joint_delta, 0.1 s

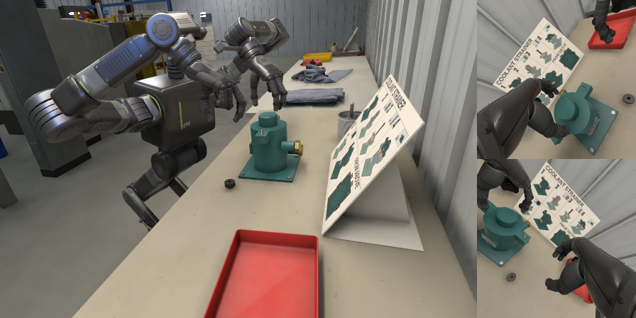R joints 132 61 -86 106 -79 82 -156, 473 -242 238, 0 0 -100, 90 43 0, 48, tips 15 15 124, 23 78 126, 6 78 126, -10 40 66, -21 40 59. L joints 135 16 -92 98 90 -82 74, 471 -40 214, -1 0 -100, -98 17 1, 72, tips 14 -3 124, 24 -90 126, 6 -90 125, -10 -40 66, -21 -39 59. Torso joints 184. Base. Camera 909 -741 436, -57 70 -43, 80 59 -10

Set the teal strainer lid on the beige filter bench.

R500499500500500500501500t500500500l500500500 L480492479524465510550500t500500500i500500500m500500500r500500500l500500499 B500500500
